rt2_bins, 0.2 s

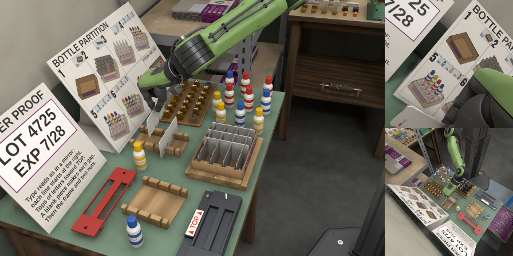R 369 -613 128, -10 -17 -98, 29 -95 13, 0, tips 15 40 125, 18 51 126, 6 45 62, -10 43 56. Base. Camera 871 25 688, -55 -56 -62, -68 73 -5

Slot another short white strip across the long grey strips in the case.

0 125 143 131 128 127 145 255 128 128 128 128 128 128 128 128 128 128 128 128 128 128 128
